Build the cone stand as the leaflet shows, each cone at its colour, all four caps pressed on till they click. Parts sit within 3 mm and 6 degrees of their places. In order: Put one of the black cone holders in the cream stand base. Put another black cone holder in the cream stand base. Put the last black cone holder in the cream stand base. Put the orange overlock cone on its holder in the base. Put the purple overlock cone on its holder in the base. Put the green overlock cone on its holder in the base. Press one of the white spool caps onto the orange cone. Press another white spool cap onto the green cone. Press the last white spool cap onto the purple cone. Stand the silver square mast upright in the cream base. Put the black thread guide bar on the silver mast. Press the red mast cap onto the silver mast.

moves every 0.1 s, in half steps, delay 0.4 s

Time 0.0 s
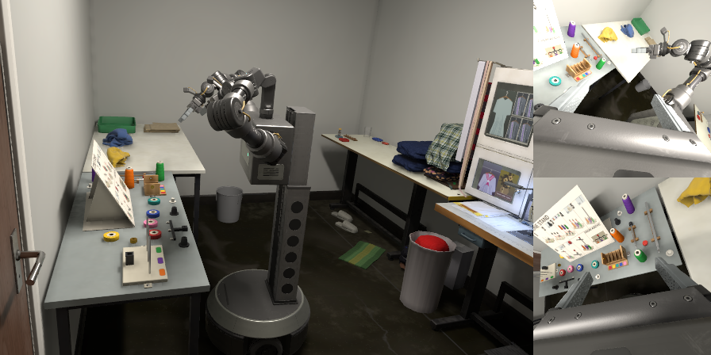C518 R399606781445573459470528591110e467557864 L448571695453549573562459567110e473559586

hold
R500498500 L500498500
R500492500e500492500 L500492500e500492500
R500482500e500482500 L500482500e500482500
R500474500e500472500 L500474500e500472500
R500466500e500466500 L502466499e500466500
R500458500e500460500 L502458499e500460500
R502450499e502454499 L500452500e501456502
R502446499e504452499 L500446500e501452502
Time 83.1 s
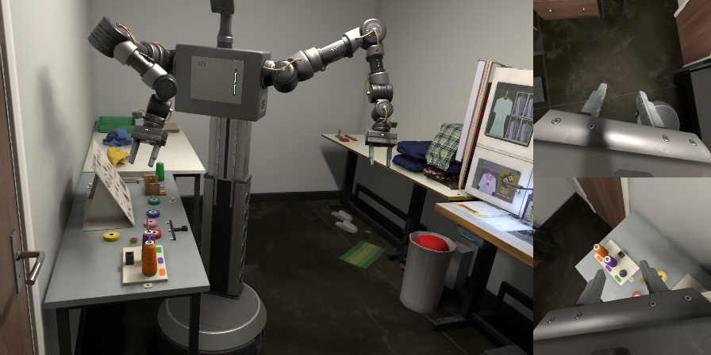C518 R402607582485582445403500526061e370508607 L617602621498587450400500505053e603484677

R497500503 B500500439
B500500434
B500500431
L499500498 B500500428
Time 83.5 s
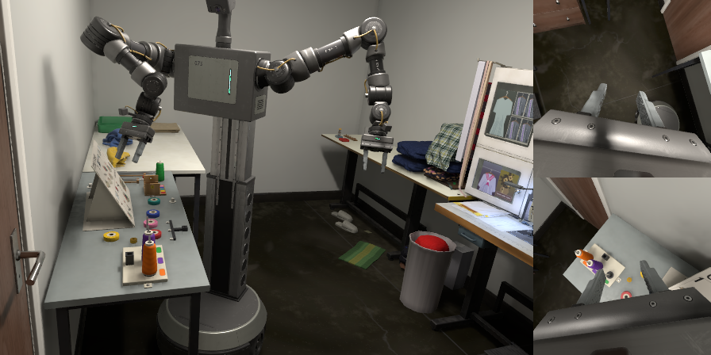C518 R387607591478582447408500539061e358508620 L605602600491587451402500519053e599484657

B500500425
B500500422
L498498501 B500500421
B500500419
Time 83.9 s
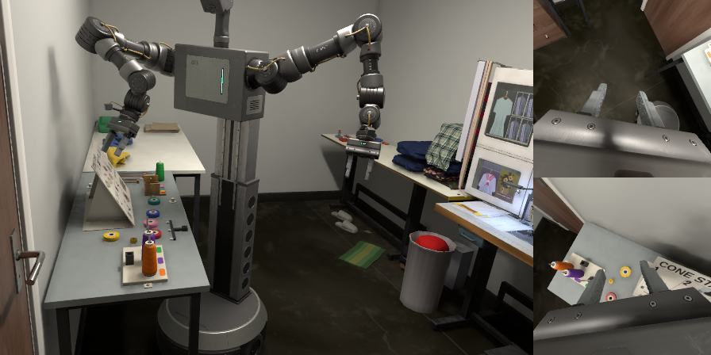C518 R367607609468582453418500557061e345508643 L583602574481587454408500538053e588484631

B500500416
B500500416
B500500417
B500500416
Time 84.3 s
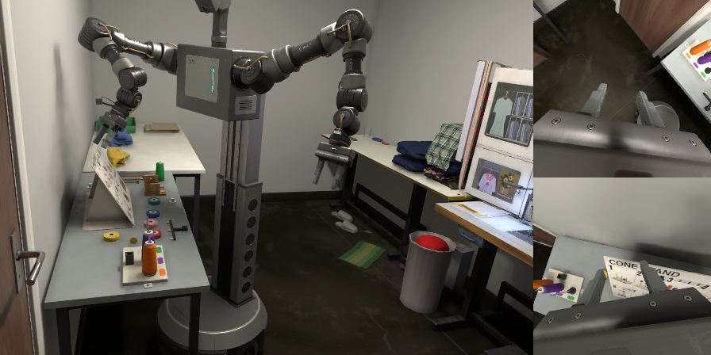C518 R348607633458582462433500574061e335508672 L550602549471587460419500559053e568484603

B500500416
B500500418
B500500420
B500500421
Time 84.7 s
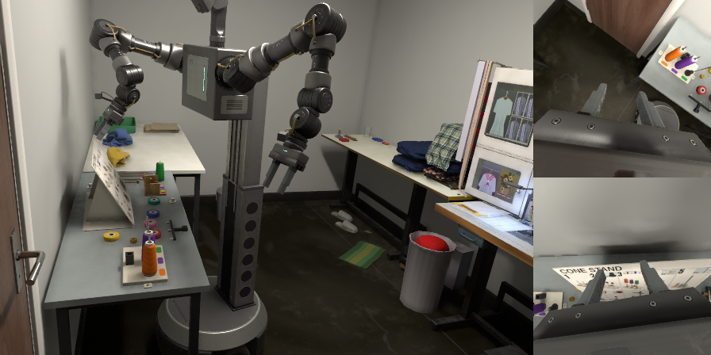C518 R336607665449582474454500589061e333508705 L509602531462587469437500577053e540484579

B500500422
B500500426
B500500430
B500500433
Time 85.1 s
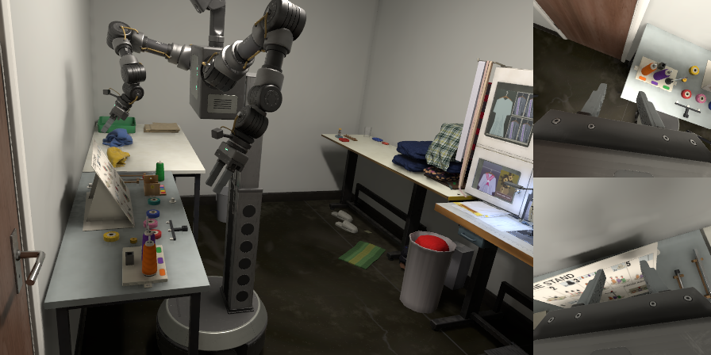C518 R331607693445582486475500597061e338508737 L471602525456587478455500589053e508484563

B500500436
B500500441
L503500500 B500500446
R500500500 B500500451
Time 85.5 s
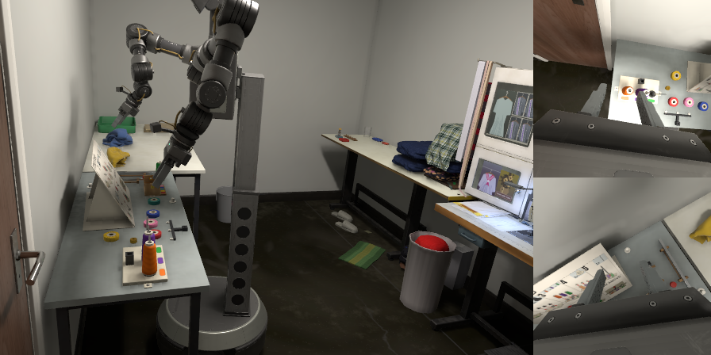C518 R334607727443582500501500600061e350508764 L426602528451587490480500598053e476484556

B500500456
B500500461
L502500499 B500500467
B500500472
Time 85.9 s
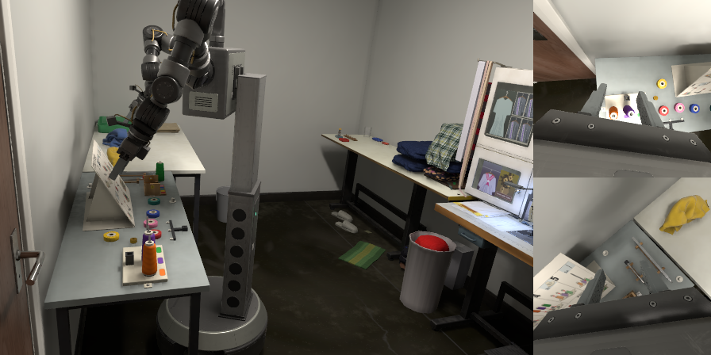C518 R342607750444582511519500598061e365508783 L395602538450587499498500600053e450484556

R499500498 B500500479
L502500499 B500500485
R500500497 L503500497 B500500491
hold
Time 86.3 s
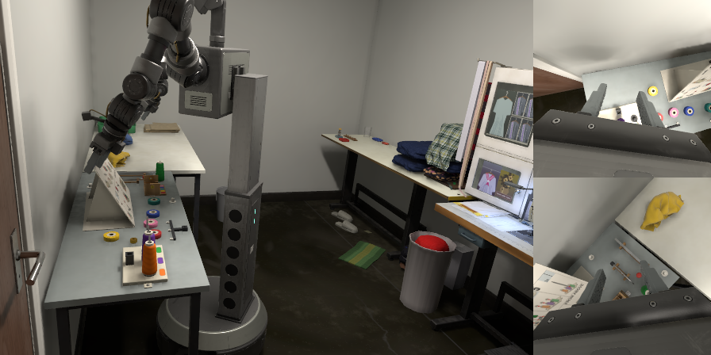C518 R349607763446582517530500595061e376508795 L378602546451587505510500600053e432484558

hold
hold
hold
hold
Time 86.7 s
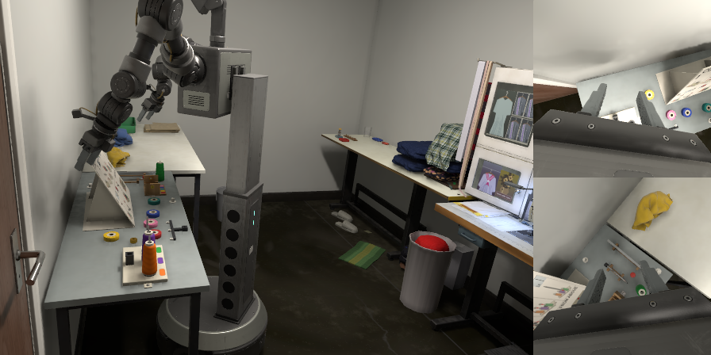C518 R352607770447582520536500593061e381508799 L369602551451587507515500599053e425484560

R511524501499496498500
R525550502498492494500
R539578504497488490500
R547594503497486490503
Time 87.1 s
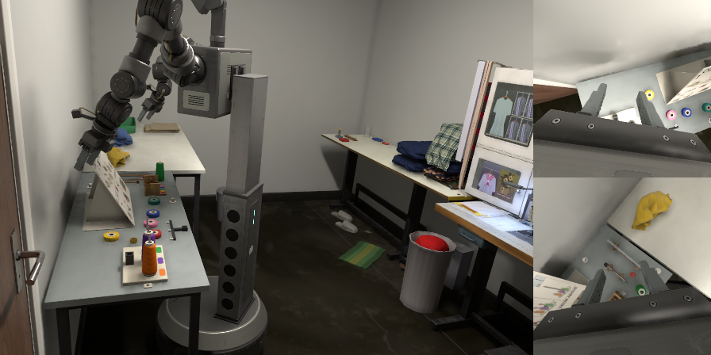C518 R353607770447582520536500593061e381508799 L369602551451587508516500599053e425484560

R549604503497484490500e512612552
R552606504497484487506e528620565
R552602504497484487500e548628574
R552600504497484490500e560622572
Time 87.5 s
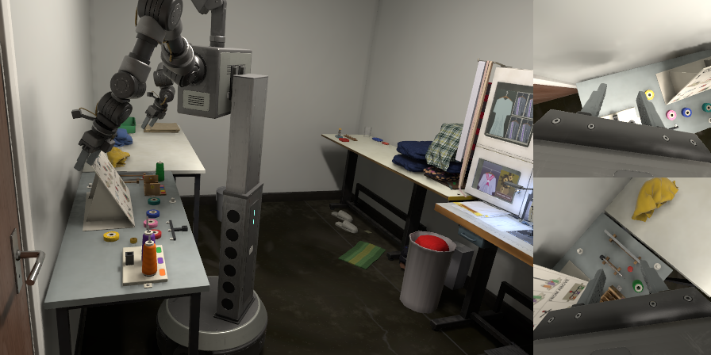C518 R357616770449584517531500595061e380517802 L369602551451587508516500599053e425484560

R545588504498486491500e556596555
R538574502498488491500e546568540
R527554501499490493500
R518538500499494496500
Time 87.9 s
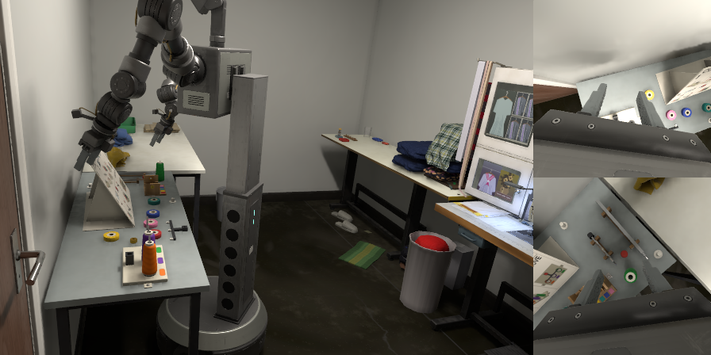C518 R369640770456589509519500598068e386541814 L369602551451587508516500599053e425484560

R510518500499496498500
R504506499
hold
hold
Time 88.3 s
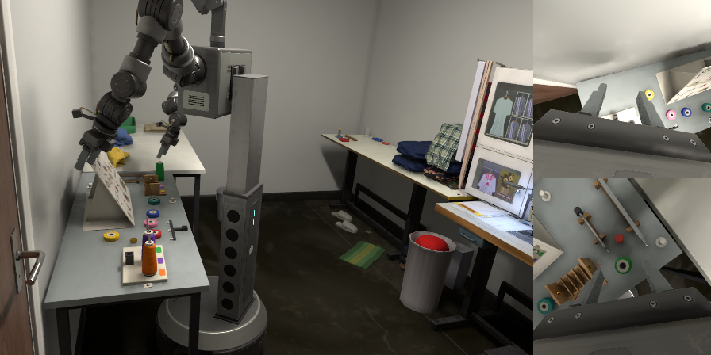C518 R376655771460592505511499599068e395557822 L369602551451587508516500599053e425484560

hold
R493514501500500500491
R484530500500500500490e514526504
R486540501e518532503
R491540502
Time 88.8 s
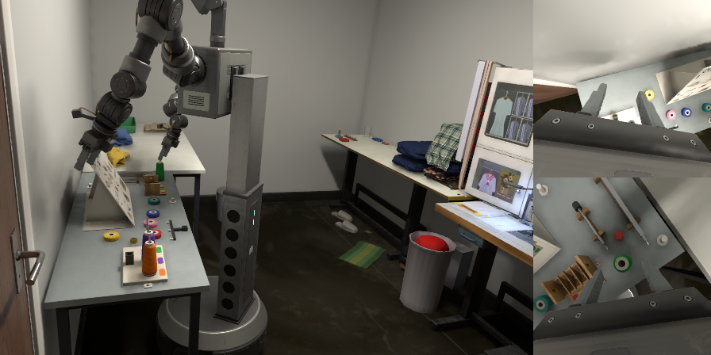C518 R377656771461592504510500599068e397559824 L369602551451587508516500599053e425484560

R498538501
R500536500
R500534500e518532500
R500530500e525536505
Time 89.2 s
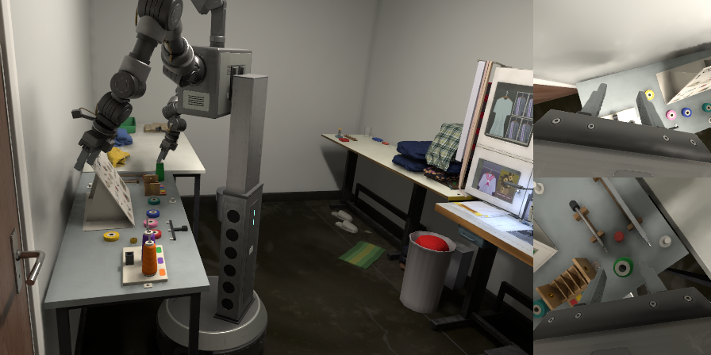C518 R374661771461592504510500599058e399563824 L369602551451587508516500599053e425484560

R501518502e521526506
R500506500
R500500500
R502500499500500500478
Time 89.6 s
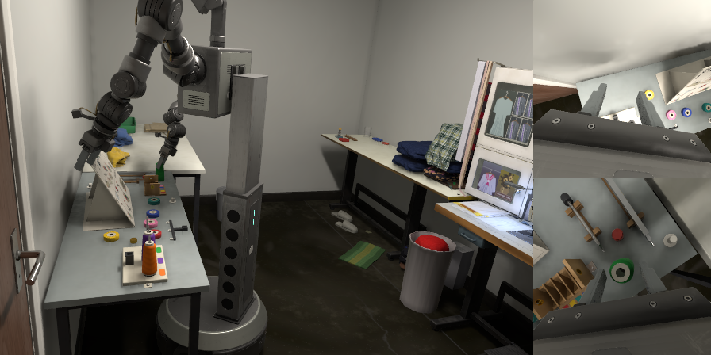C518 R374669771461592504510500599058e402568824 L369602551451587508516500599053e425484560

hold
hold
hold
hold
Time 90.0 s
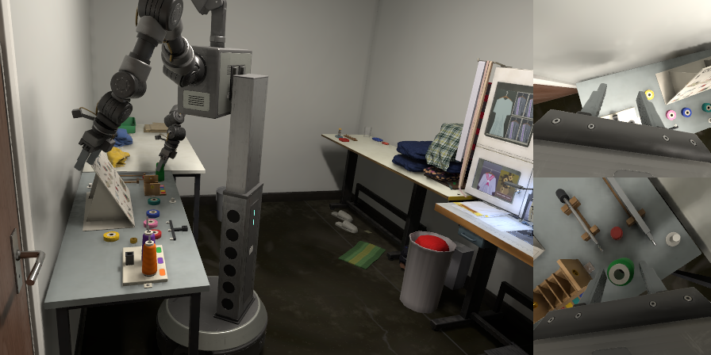C518 R374671771461592504510500599058e404572824 L369602552451587508516500599053e425484560

hold
R501474502
R500444497500498500500
R496420480500490500500
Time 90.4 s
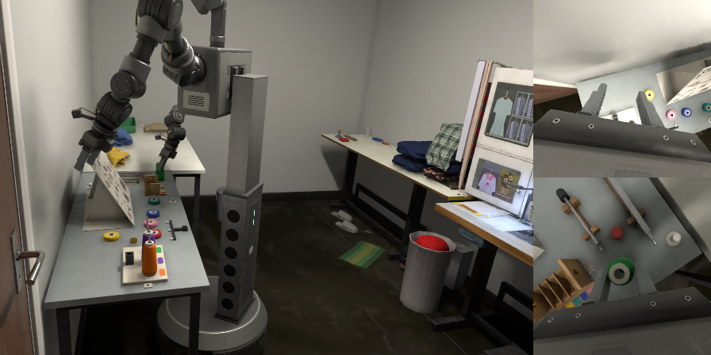C518 R374671771461592504510500599041e404572824 L369602551451587508516500599053e425484560

R496410457500478500500
R491414432502470499500e437442459
R485424413502466499500e429446436
R479432403502464499500e432450427
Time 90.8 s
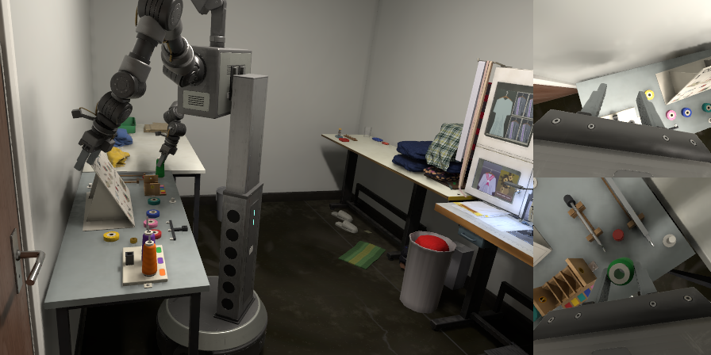C518 R374664770461592503509500600041e404569826 L369602551451587508516500599053e425484560

R477434400500464500500e439450426
R475438401500464500500e447452427
R474438400500466500500e451452429
R468444405500468500500e461454431
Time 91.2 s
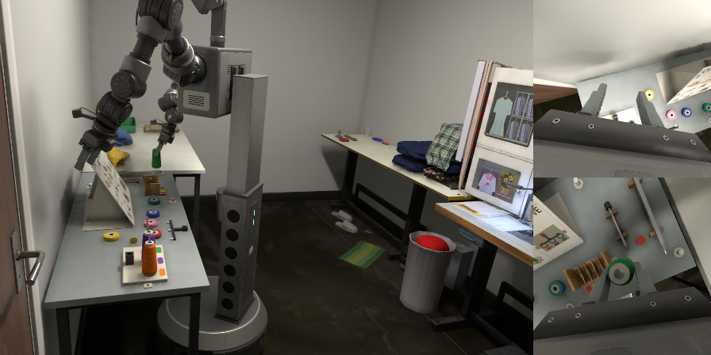C518 R372647756461592495487500599041e393558819 L369602551451587508516500599053e425484560

R460448408500472500500
R455458420498476501500
R459470438497482500500
R475484466497488500500
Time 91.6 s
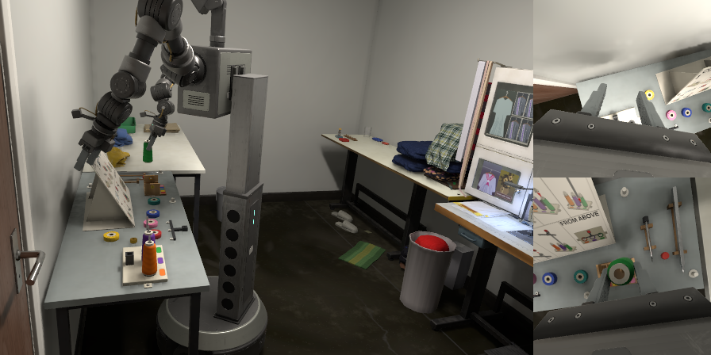C518 R366634735464592486463500593041e381548803 L369602551451587508516500599053e425484560

R491494489500496500500
hold
hold
hold
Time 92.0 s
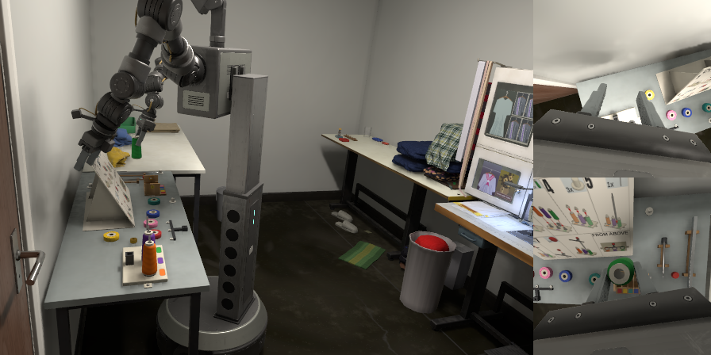C518 R357627720467592480449500586041e376542792 L369602551451587508516500599053e425484560

B500500501
B500500507
B500500516
B500500525
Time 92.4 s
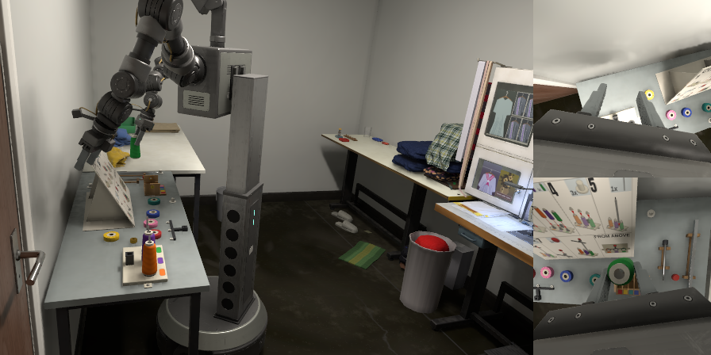C518 R357627720467592480448500586041e376541791 L369602551451587508516500599053e425484560

R502498499 L503500497 B500500532
B500500540
L503500497 B500500547
B500500553
